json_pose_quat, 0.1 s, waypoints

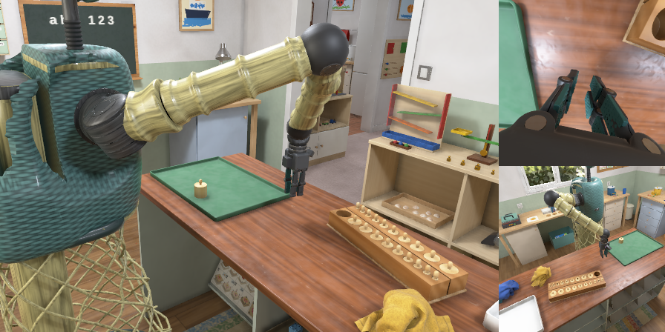R 672 -227 126, -1 0 -100, -21 -98 0, 24. Base. Camera -284 -1191 727, 57 74 -36, 80 -60 3
{"arm": {"position": [0.672, -0.227, 0.126], "rotation": [0.001, 0.995, -0.103, -0.005], "gripper": 0.024}, "base": [0.000, 0.000, 0.000]}

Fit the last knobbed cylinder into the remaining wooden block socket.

{"arm": {"position": [0.642, -0.155, 0.125], "rotation": [0.001, 0.995, -0.103, -0.002], "gripper": 0.023}, "base": [0.000, 0.000, -0.001]}
